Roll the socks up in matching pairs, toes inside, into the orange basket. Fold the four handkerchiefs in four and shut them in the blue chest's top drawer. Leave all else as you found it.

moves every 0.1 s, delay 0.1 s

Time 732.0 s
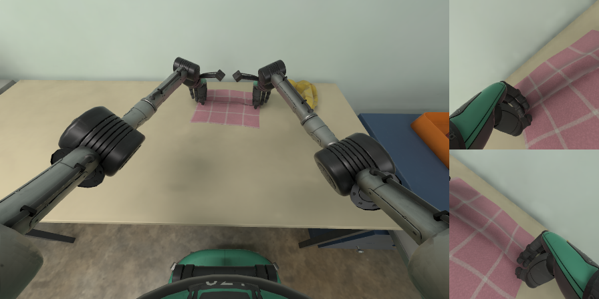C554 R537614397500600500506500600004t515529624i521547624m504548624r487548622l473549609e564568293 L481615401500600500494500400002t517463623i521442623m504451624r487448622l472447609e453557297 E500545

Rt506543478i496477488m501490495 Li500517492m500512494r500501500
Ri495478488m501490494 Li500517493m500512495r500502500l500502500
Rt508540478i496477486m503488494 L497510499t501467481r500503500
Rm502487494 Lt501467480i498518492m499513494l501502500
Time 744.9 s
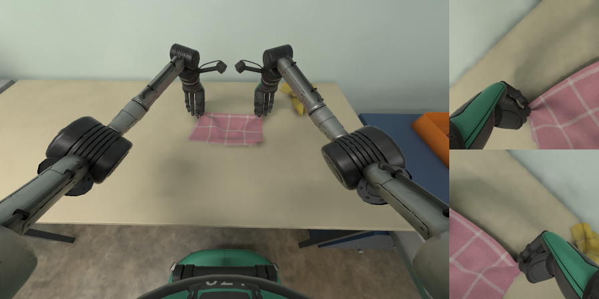C554 R537610375500591459500541591000t513540622i522548625m503549626r487547621l473549609e566564293 L481610375500591459499459409000t521451620i522440626m505465619r487453622l472451609e447560295 E500545

hold
hold
hold
hold
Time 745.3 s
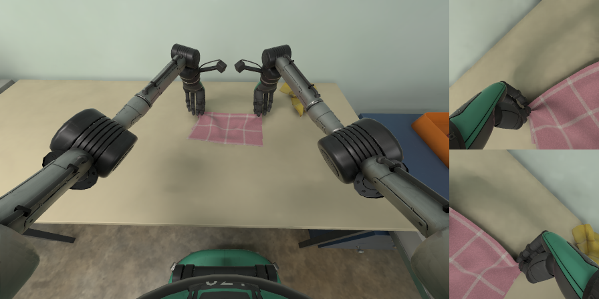C554 R537611377500591458500542591000t513540622i522548625m503549626r487547621l473549609e564561295 L481611377500591458499458409000t521451620i522440626m505465619r487453622l472451609e449558296 E500545

hold
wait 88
R500499500t508536480i496476487m502486492r500501500l500501500 L499499501t500472482i498527488m500499500
R500498501t506526487i497485492m501493495r500505501l499505500 L499499502t498482490i498519492m500492503r500495500l499495501
R500498502501500500500t503504498i499504499m500509499r499515501l498511501 L500499503501500500500t495505500i499504497m499478506r500489500l498489501
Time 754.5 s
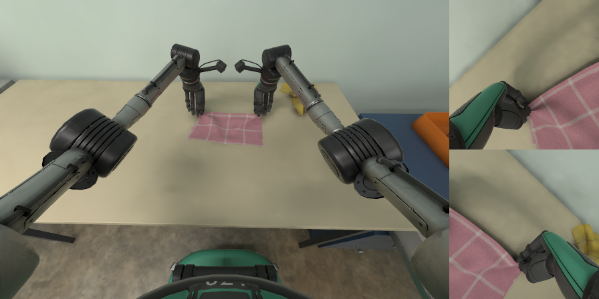C554 R537611377500591458500542591000t513540622i522548625m503549626r487547621l473549609e564562295 L481611377500591458499458409000t521451620i521440626m505465619r487453622l472451609e449558296 E500545

Rt502488502i500517501m501517499r499517500l499516500 L501498503t495522504i501494499m499475506r499481500l500483500
R501499501501501500500t502484503i499519501m501517500r501512499 L500498503502500500500t495525504i501493499m499472504r501487500l501484500
R501498502501501500500t501484503i499515500m501511500r501508499 L500498503t496522503i501492500m499479502r501490500l501490499
R501498502502500500500t500494501i499505499m500504500l501506500 L500499502501500500500t499508501i500496501m500491501l501495499
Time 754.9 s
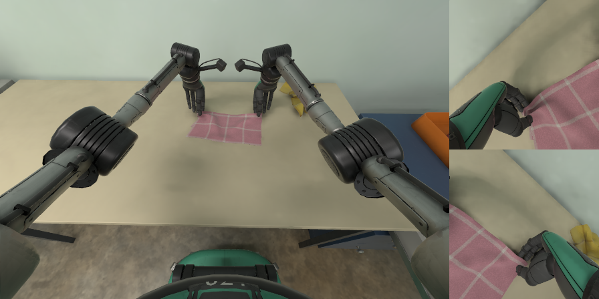C554 R537610378500591460501540591022t515529624i522566626m504566625r487564621l472565609e564561295 L480611379500592460500460408022t516472624i521433625m504435624r487435622l472432610e450557297 E500545

Rt500499500r500503500 L501498502501500500500t500501501i500499501m500499501r500497500
R500499501501500500500i500499500m500499500 L500499502501500500500t500498500i500501500
L500499503501500500500
R500498502501500500500 L500499503501500500500m500501500
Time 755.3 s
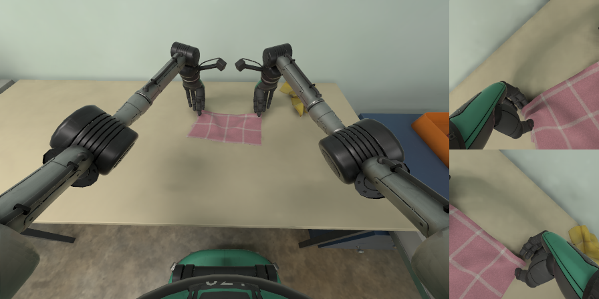C554 R537610379500592461501539592027t515526625i521568625m504567625r488568621l472570610e565562295 L481610380500592461500461408029t515475624i521432625m504431625r488431622l473429609e450556297 E500545

R500497502502500500500t500498500i500501500m500502500r500502500l500502500 L500497503502500500500t500502500i500498500m500499500r500498500l500498500
R501493502504500500500 L500493503505500500500
R500489501507500500500 L500489503507500500500
R500486501508500500500 L500486503508500500500m500499500
